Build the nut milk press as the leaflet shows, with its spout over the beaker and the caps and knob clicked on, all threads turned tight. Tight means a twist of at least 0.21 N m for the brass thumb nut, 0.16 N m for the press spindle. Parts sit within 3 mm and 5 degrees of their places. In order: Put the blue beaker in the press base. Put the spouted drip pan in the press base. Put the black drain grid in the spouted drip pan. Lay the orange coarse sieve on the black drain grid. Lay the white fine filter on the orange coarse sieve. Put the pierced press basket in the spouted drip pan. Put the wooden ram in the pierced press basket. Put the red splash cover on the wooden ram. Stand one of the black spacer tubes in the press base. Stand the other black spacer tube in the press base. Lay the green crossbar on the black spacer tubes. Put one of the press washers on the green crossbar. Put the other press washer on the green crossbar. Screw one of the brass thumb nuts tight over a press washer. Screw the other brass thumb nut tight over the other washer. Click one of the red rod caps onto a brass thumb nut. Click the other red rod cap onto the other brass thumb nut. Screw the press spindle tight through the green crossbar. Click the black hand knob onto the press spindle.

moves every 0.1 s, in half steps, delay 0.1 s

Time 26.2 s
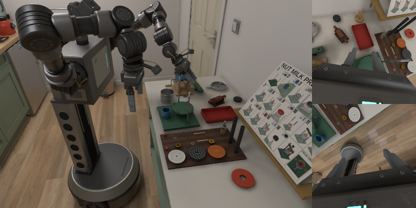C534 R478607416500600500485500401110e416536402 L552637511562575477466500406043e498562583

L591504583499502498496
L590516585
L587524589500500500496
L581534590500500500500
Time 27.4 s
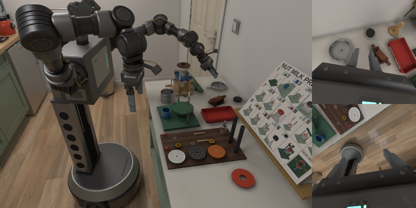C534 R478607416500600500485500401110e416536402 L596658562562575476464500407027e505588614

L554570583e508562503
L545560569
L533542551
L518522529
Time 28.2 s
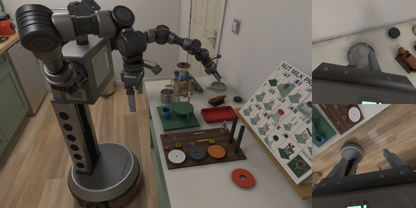C534 R478607416500600500485500401110e416536402 L609674581562575475463500407027e507603614

L503520501499500498500
L504538500
L502552499502502499500
L501546497
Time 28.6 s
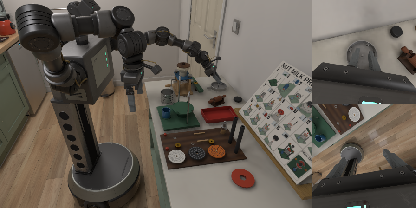C534 R478607416500600500485500401110e416536402 L609680581562574475463500407027e507607613

L499542498
L500534500
L501520502
hold
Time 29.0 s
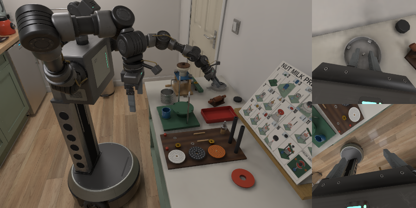C534 R478607416500600500485500401110e416536402 L609687581562574475463500407027e508612611

hold
L500500500500500500473
hold
hold
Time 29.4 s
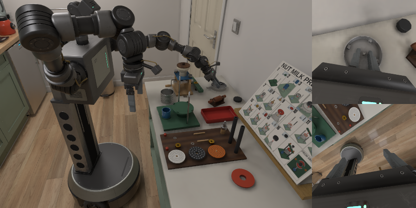C534 R478607416500600500485500401110e416536402 L609687581562574475463500407008e508613611

hold
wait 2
L497474495
L494450483
L486434453499496498500
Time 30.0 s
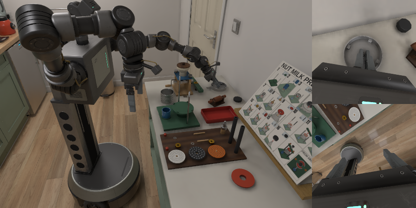C534 R479607416500600500485500401110e416536402 L609685581562574475463500407007e508609612

L474442424500494500500
L469444399500494500500
L469448395500494500500
L470450397500494500500e501454453
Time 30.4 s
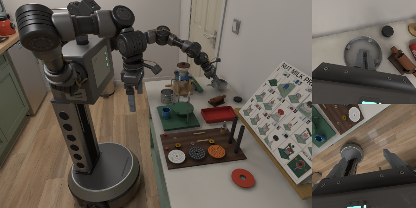C534 R478607416500600500485500401110e416536402 L605673566563574478466501406007e508600608

L469450399500494500500
L469448399500494500500
L468450398500494500500
L468450398500494500500
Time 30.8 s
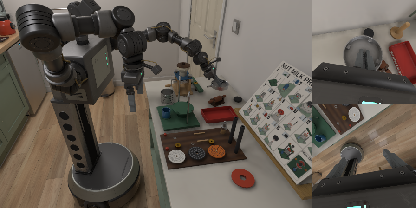C534 R478607416500600500485500401110e416536402 L600665549564574480470501405007e509594599

L468450398500494500500
L467450400500492500500
L465452401500492500500
L459456398500492500500
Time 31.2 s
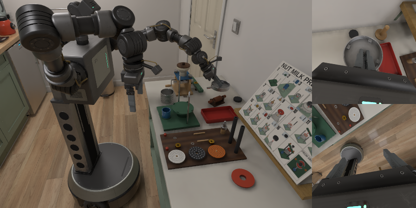C534 R478607416500600500485500401110e416536402 L594656529565574483474501403007e508589585

L456460399500494500500
L448470401500494500500
L439476407e474480424
L422494422500494500500e477482442
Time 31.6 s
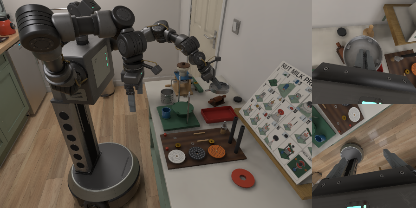C534 R478607416500600500485500401110e416536402 L586648509566574486478501402007e505585568

L406512443500494500500e485486465
L395530466500492500500e492494488
L394536487500494500500
L391544500500494500500
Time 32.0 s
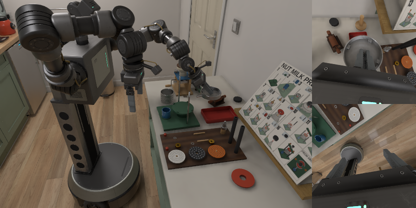C534 R478608416500600500485500401110e416536402 L567650496566574489483500401007e502583559

L393546508500494500500
L392548510500494500500e488488479
L398546514501494502500e475470463
L414540515501494502500e475472463
